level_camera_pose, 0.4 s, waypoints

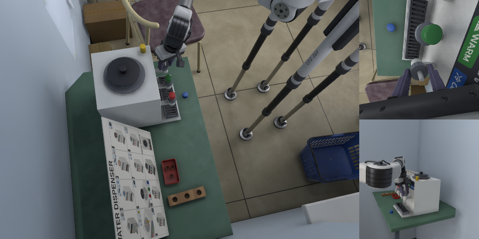R -13 950 594, -20 98 -3, -81 -18 -56, 37. Base. Camera 1121, 5 94 35, 100 -5 0
R497738398480598497419482444037 B500500500

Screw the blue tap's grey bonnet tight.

R497738398480598496419481445048
